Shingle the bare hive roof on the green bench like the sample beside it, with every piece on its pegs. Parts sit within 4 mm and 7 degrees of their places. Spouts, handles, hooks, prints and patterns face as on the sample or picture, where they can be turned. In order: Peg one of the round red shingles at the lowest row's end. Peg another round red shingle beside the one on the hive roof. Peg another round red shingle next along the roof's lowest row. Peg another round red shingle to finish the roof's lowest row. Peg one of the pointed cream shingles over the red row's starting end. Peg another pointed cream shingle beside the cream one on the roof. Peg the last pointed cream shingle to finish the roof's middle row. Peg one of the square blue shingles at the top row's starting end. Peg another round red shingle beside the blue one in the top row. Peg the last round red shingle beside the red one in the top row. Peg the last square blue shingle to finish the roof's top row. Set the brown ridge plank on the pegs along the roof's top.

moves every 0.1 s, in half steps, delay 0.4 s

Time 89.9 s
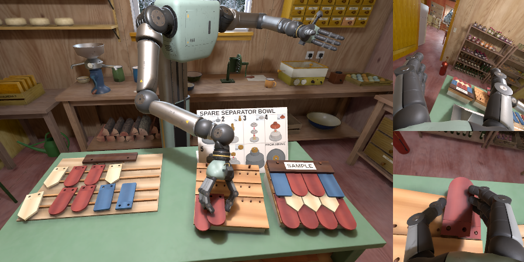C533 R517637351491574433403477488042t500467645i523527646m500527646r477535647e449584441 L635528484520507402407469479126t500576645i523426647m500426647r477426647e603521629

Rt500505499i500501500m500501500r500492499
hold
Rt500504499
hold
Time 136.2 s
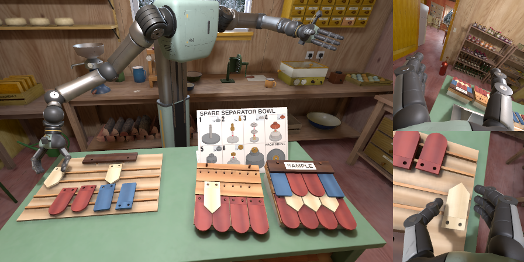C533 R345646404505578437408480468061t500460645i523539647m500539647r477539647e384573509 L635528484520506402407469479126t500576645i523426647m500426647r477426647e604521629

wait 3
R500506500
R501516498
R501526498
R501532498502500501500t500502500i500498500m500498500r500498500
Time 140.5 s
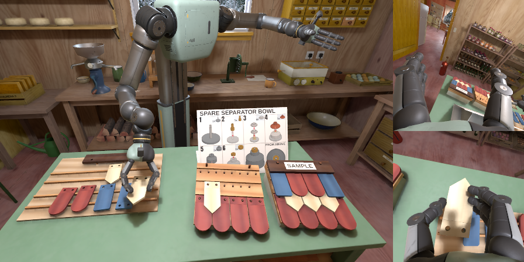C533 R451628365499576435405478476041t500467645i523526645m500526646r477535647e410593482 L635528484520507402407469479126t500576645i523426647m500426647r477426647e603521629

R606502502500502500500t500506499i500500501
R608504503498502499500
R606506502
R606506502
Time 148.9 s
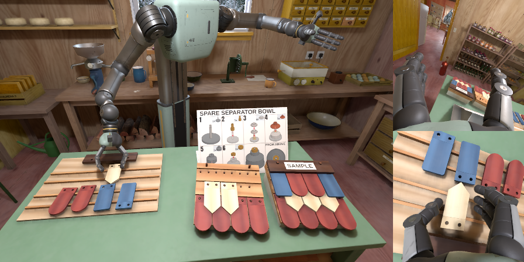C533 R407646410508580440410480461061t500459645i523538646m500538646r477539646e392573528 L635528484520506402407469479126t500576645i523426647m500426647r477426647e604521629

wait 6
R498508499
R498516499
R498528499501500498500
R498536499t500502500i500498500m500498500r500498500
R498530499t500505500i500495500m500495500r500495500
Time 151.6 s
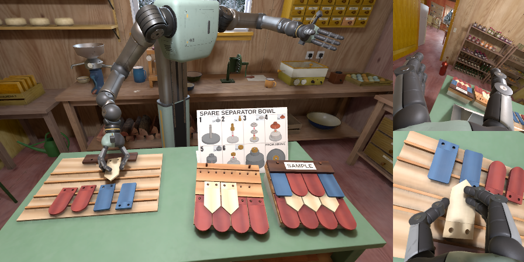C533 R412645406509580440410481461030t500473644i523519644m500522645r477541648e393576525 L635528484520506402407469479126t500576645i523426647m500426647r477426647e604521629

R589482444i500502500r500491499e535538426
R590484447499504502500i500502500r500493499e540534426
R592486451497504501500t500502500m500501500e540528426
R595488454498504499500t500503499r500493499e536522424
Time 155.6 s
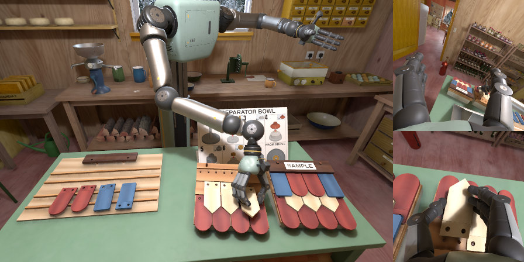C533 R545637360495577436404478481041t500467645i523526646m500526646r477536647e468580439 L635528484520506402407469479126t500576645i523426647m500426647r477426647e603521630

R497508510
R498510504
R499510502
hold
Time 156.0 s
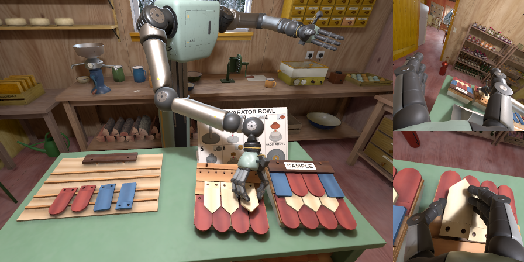C533 R545636365494577437404478482041t500467645i523526646m500526646r477536647e467581440 L635528484520506402407469479126t500576645i523426647m500426647r477426647e603521630

hold
hold
hold
hold
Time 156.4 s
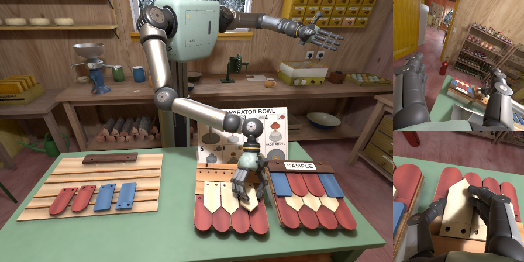C533 R545638366494577437404478482041t500467645i523526646m500526646r477536647e467581441 L635528484520506402407469479126t500576645i523426647m500426647r477426647e603521630

Rt500502500r500495499
Rt500501500r500499500
R497496501t500499500i500501500m500501500r500501500
Rr500501500
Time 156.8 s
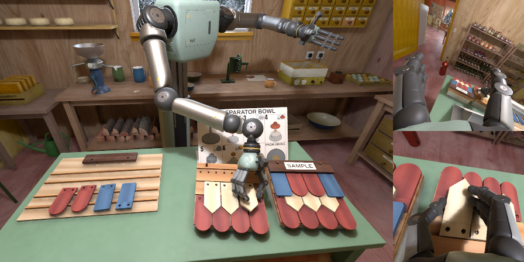C533 R545639366494577437404478482041t500467645i523526646m500526646r477536647e467582441 L635528484520506402407469479126t500576645i523426647m500426647r477426647e603521630

Rt500499500i500502500m500502500r500501500
R496496500t500499500i500502500m500502500r500501500
R496482500t500495500i500506500m500506500r500505500
R489470499503500499500t500493500i500511500m500510501r500506500
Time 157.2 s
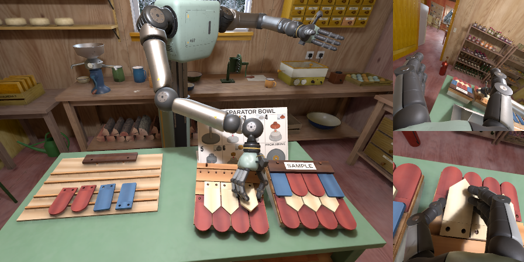C533 R545638366494577437404478482042t500466645i523526646m500526646r477537647e467582441 L635528484520506402407469479126t500576645i523426647m500426647r477426647e603521630

R461466498505500498500t500495500r500504500
R428466495510500498500m500506500r500501499
R406474490511498496500m500503500r500498499
R395484485509498496500
R392494483506496496500r500497500e430526536
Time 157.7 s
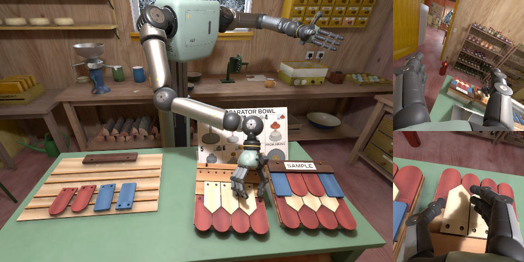C533 R545635366494578437404478482051t500463645i523532646m500532646r477541647e466582440 L635528484520506402407469479126t500576645i523426647m500426647r477426647e603521630

R390498482505496496500e434524541
R392500483502496496500
R393502486500496496500
R391504489497494496500
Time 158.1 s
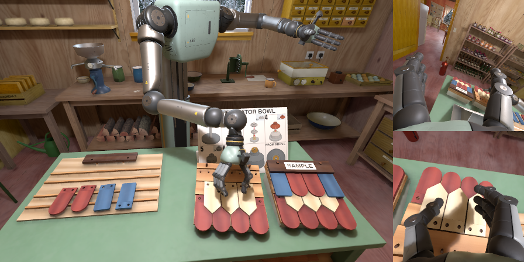C533 R530630365497582442404481479059t500460645i523538646m500538647r477541646e451587445 L635528484520506402407469479126t500576645i523426647m500426647r477426647e603521630

R389504493495494497500
R389504498495494497500
R388506504496494500500e461512559
R390508509496496500500e461506554
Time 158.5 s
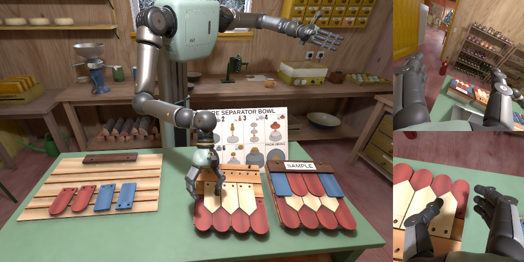C533 R504630361502583445404486475060t500460645i523538646m500538647r477539646e438593456 L635528484520506402407469479126t500576645i523426647m500426647r477426647e603521629

R390508514495496502500
R392510519495494502500
R394510523495494502500
R393512529496494503500e462496553
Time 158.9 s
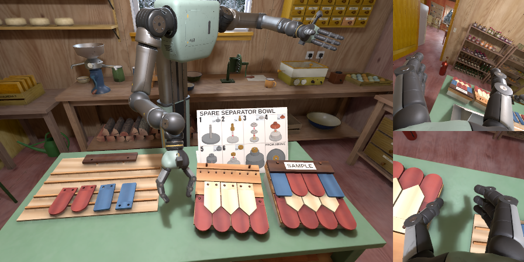C533 R480631361506581442406486470060t500460645i523538646m500538647r477539646e429597470 L635528484520506402407469479126t500576645i523426647m500426647r477426647e603521629

R397512531496494503500e457490545
R393514533498494504500e457488545
R397518535498494504500e460484543
R399520536500494504500e459482540
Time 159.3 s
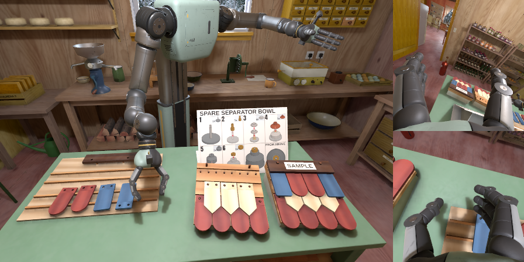C533 R456633364508579439407484467060t500460645i523538646m500538647r477539646e422598483 L635528484520506402407469479126t500576645i523426647m500426647r477426647e603521629

R401524535501494503500e460480534
R408528532e466482528
R418532525502498501500
R443532516
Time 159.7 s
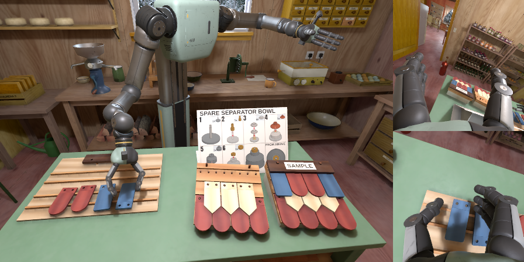C533 R434636371509578438409481463060t500460645i523538646m500538647r477539646e413595493 L635528484520506402407469479126t500576645i523426647m500426647r477426647e603521629

R470526507
R487514503
hold
hold
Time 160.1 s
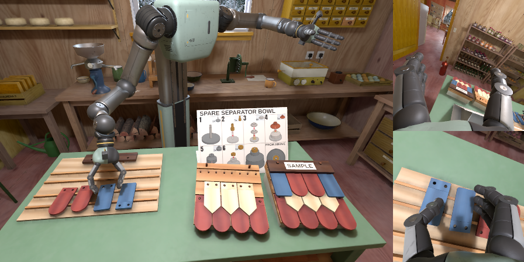C533 R414643378510578439411480459060t500460645i523538646m500538647r477539646e405591500 L635528484520506402407469479126t500576645i523426647m500426647r477426647e603521629

hold
hold
hold
hold
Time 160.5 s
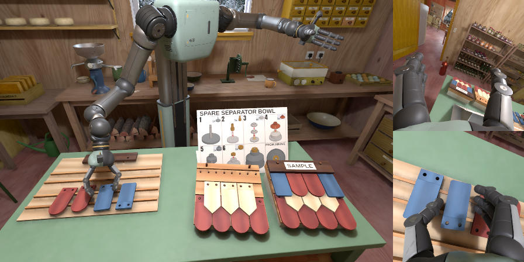C533 R410646379510579439411480459060t500460645i523538646m500538647r477539646e404591500 L635528484520507402407469479126t500576645i523426647m500426647r477426647e604521629

R500500500
hold
hold
R499498502
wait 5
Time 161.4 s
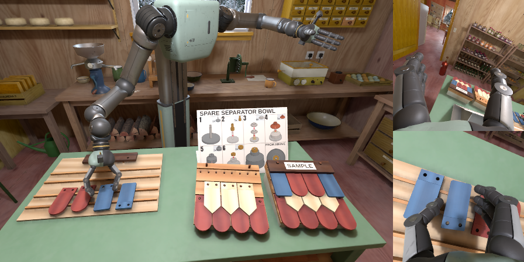C533 R410646379510579439411480459060t500460645i523538646m500538647r477539646e404591500 L635528484520506402407469479126t500576645i523426647m500426647r477426647e603521629

R498506499
R498516499
R498526499
R498532499t500502500i500498500m500498500r500498500
R499528502t500505500i500495500m500495500r500495500
R499520502
R499510502t500505500i500495500m500495500r500495500
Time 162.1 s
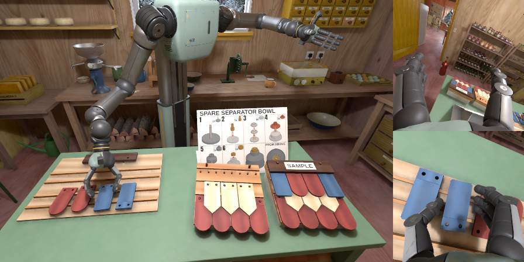C533 R410648379510579439411480459060t500460645i523538646m500538647r477539646e405591500 L635528484520506402407469479126t500576645i523426647m500426647r477426647e603521629

Rt500505500i500495500m500495500r500495500
Rt500506499i500498500m500497500r500497500
Rt500519495i500492498m500492498r500490498
Rt500530489i500486496m500486496r500483496
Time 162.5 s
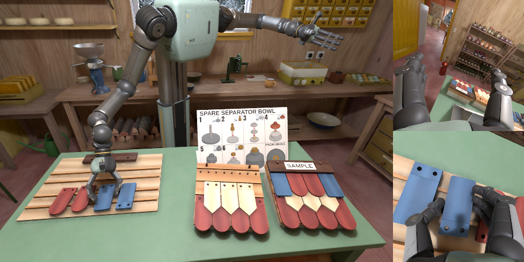C533 R410654378510579439411480459053t500463645i523535646m500535647r477535647e406592500 L635528484520506402407469479126t500576645i523426647m500426647r477426647e603521629

R497496501t500528490i500488497r500481496
R497486501t500522493i500491499m500491499
R502470501t500513497i500499501m500499501r500479497
R519446498500502500500t500506499i500504502m500505502r500481498
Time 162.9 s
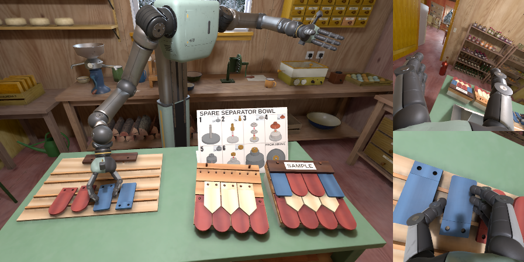C533 R410654379510579439411480459041t500469644i523528645m500528646r477536647e406592500 L635528484520506402407469479126t500576645i523426647m500426647r477426647e603521629

R537430498t500503500i500507502m500508502r500484498
R562432498500504500500t500501500i500507501m500509502r500485498
R583444495502504501500t500501500i500505501r500487498e521512486
R597456495502506501500t500501500i500504501m500501500r500489499e529516483
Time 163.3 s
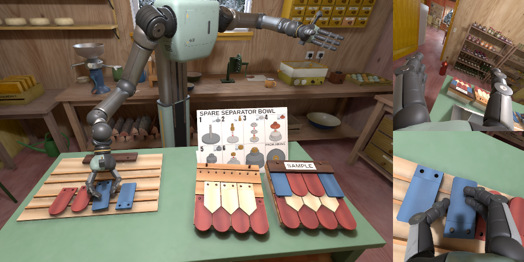C533 R411650379510579439411480460028t500474643i523519644m500520644r477541647e406592500 L635528484520506402407469479126t500576645i523426647m500426647r477426647e603521629

R601464495500508500500t500501500e538518483
R603474496500508500500t500503499i500501500m500498499r500488498e538518483
R603478496500508500500t500505499m500498500r500488498e527512478
R603482496501508498500t500508499i500499500m500498500e510504467
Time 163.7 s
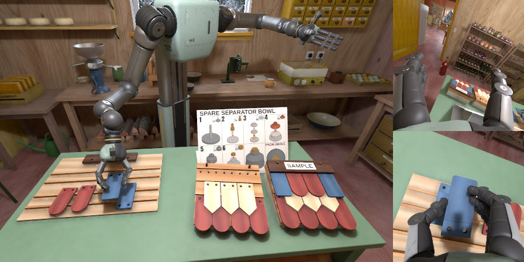C533 R426637378507579439410479462041t500469645i523526646m500529647r477538647e409593499 L635528484520506402407469479126t500576645i523426647m500426647r477426647e603521629

R604486494501508498500t500510498i500498500m500497500r500488499
R606490495500508500500
R605494497500508500500m500499500r500490499
R605498497502508501500t500506499i500501500m500501500r500491499
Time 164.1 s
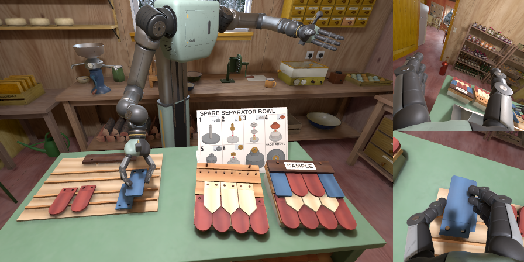C533 R449631377503579439407479468042t500467645i523527646m500527646r477535647e416597495 L635528484520506402407469479126t500576645i523426647m500426647r477426647e603521629

R606500498503508499500t500504499i500502500m500502500
R606500498501506498500t500503499r500492498
R606504498500504500500t500502500i500502500m500502500r500492499
R599508499500504500500t500504499i500501500m500501500r500491498
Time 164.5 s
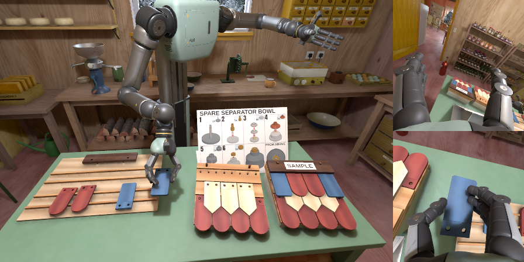C533 R469629376500580439406480473039t500468645i523526646m500525646r477536647e413594481 L635528484520506402407469479126t500576645i523426647m500426647r477426647e603521629

R588512500t500508499i500499500m500499500r500489499
R561514499t500512498i500497500m500497500r500488498
R536512500i500496499m500496499r500488498
R514508503t500510498i500498500m500498500r500489499
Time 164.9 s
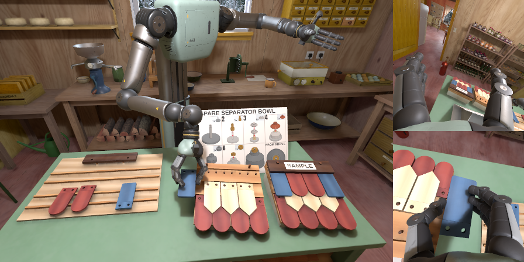C533 R495630374495580440404479479042t500467645i523528646m500527646r477536647e420590460 L635528484520507402407469479126t500576645i523426647m500426647r477426647e603521629

R503504504t500507499i500501500m500501500r500490499
R499500502t500504499r500491498
Rt500503499i500503500m500503500r500491498
Rt500502500r500492499
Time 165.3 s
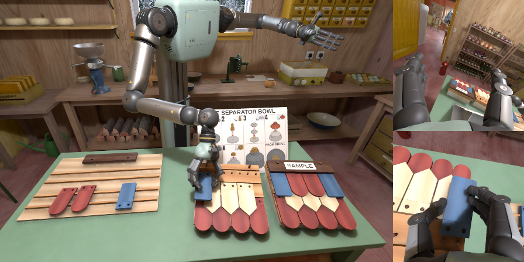C533 R507633374495580440404479480038t500469645i523525646m500525646r477536647e429589452 L635528484520506402407469479126t500576645i523426647m500426647r477426647e603521629

hold
Rt500506499i500499500r500490499
Rt500510498i500498500m500498500r500489498
Rt500511498i500497500m500497500
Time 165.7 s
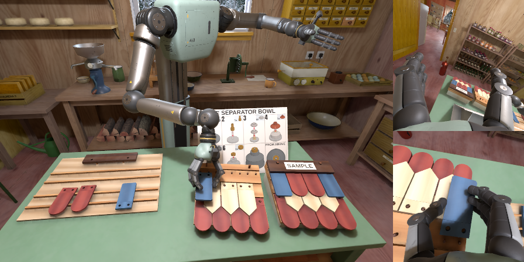C533 R507634374496580440404480480041t500468645i523527646m500526646r477536647e430589452 L635528484520506402407469479126t500576645i523426647m500426647r477426647e603521629

Rr500489498
Rt500508498i500499500m500499500r500490499
Rt500505499i500502500m500501500r500491499
Rt500504499m500502500r500492499
R499498502t500502499i500503500m500503500r500492499
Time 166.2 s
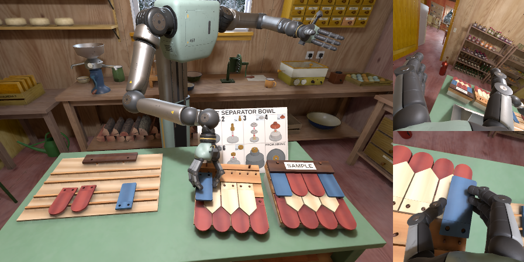C533 R507634374496580440404480480040t500468645i523526646m500526646r477536647e430589452 L635528484520506402407469479126t500576645i523426647m500426647r477426647e603521629

R499496511499502502500r500493499
R499494520t500504499r500490498
R499494529499500502500t500508499i500499500m500499500r500489498
R499498533t500512497i500496499m500496499r500487498
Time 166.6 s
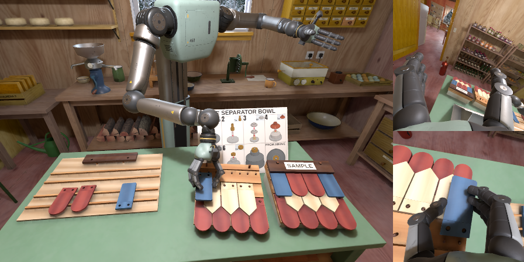C533 R507634374496580440404480480039t500468645i523527646m500526646r477537647e430589452 L635528484520506402407469479126t500576645i523426647m500426647r477426647e603521629

R500502522501500503500t500515497i500494499m500494499r500486498
R497508510t500514497i500496499m500496499
R498510504500500500500t500510498i500499500m500499500r500488498
R499510502t500506499i500502501m500502501r500489499
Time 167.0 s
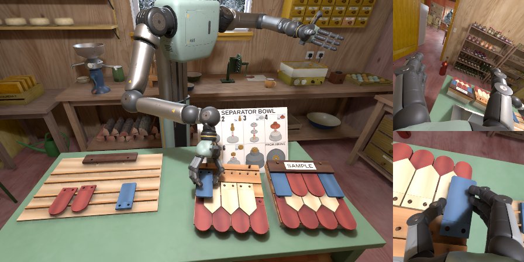C533 R507633378494580440404478480043t500467645i523528646m500528646r477535647e428588450 L635528484520506402407469479126t500576645i523426647m500426647r477426647e603521629

Rt500504499i500503501m500503501r500490498
R497500501t500503500i500504501m500504501r500491499
Rt500502500
Ri500503500m500503500r500492499
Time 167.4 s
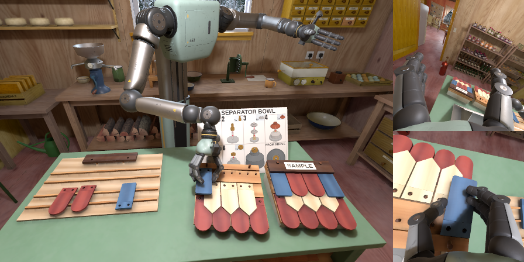C533 R508634381493580440405477480035t500469645i523524645m500523645r477537647e428587450 L635528484520506402407469479126t500576645i523426647m500426647r477426647e603521629

hold
Rt500504499i500501500m500501500r500491499
Rt500507499i500498500m500498500r500489499
Rt500509498i500497500m500497500r500488498
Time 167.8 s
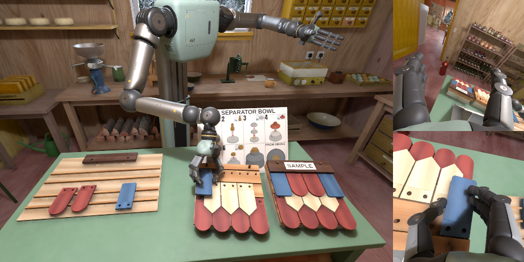C533 R508635381493580440405477480041t500468645i523527646m500526646r477536647e428587450 L635528484520506402407469479126t500576645i523426647m500426647r477426647e603521629

Rt500507499r500491499
Rt500502500i500501500m500501500r500497500
R497498501t500499500i500503500m500503500r500501500
Rt500499500
R497496501t500499500i500503500m500503500r500501500
Rt500498500r500501500
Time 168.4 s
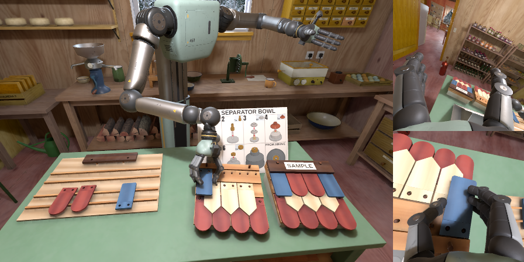C533 R508635381493580440405477480040t500468645i523526646m500526646r477536647e428587450 L635528484520506402407469479126t500576645i523426647m500426647r477426647e603521629

R497494501t500496500i500504500m500504500r500503500
R497484501t500493499i500508500m500509500r500506499
R492472498i500508500r500504499
R463466488497500501500r500501499
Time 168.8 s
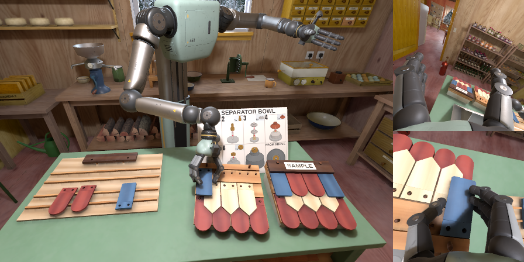C533 R508635381494580440405478480045t500466645i523530646m500529646r477538647e427587450 L635528484520506402407469479126t500576645i523426647m500426647r477426647e603521629

R432470475496500503500t500499500r500499500
R410480461495498504500r500498500
R403490453494496504500r500497500
R402498450495498502500e454498537
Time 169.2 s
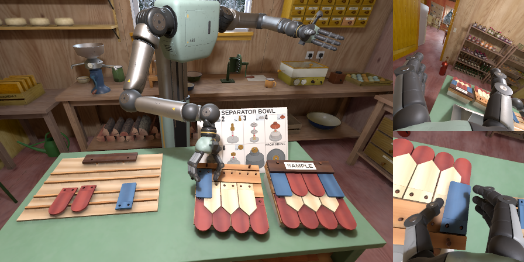C533 R507631381494580440405478480058t500460645i523537646m500537646r477542647e427587450 L635528484520506402407469479126t500576645i523426647m500426647r477426647e603521629

R404500451495498502500e461500536
R403502453495496502500
R398504457495496502500
R396504467495496502500
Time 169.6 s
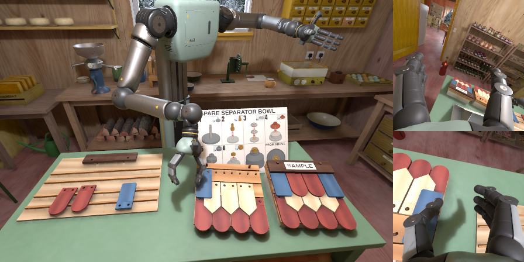C533 R487627372493577437406474479060t500460645i523538646m500538646r477540646e417587457 L635528484520506402407469479126t500576645i523426647m500426647r477426647e603521629

R392506474e476500544
R391508485497496501500e476498544
R391508494e476498544
R393510504498496499500e476496544
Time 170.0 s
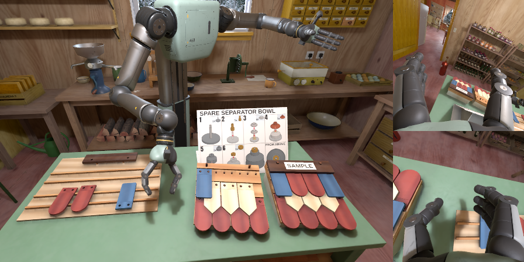C533 R466628362494575434407472477060t500460645i523538646m500538646r477539646e410589467 L635528484520506402407469479126t500576645i523426647m500426647r477426647e603521629

R391510512e473492545
R393512522501496498500e471488544
R395514530e471486544
R398516538503496499500e470484545
